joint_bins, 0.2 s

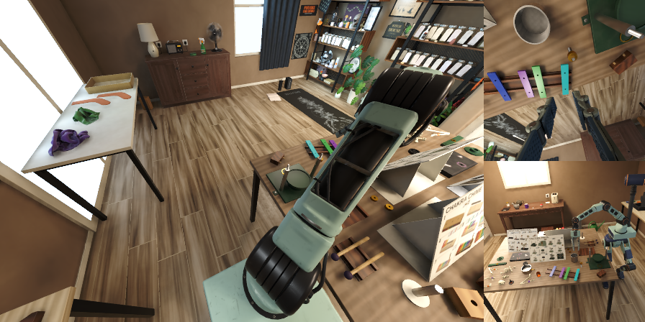R joints 69 43 -3 66 33 61 -77, 367 -601 1042, 49 -7 -87, 15 99 0, 34. Torso joints 355. Base. Camera -5 101 1494, 64 -29 -71, -42 -91 0

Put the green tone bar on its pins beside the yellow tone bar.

128 128 128 128 128 128 128 63 128 159 115 124
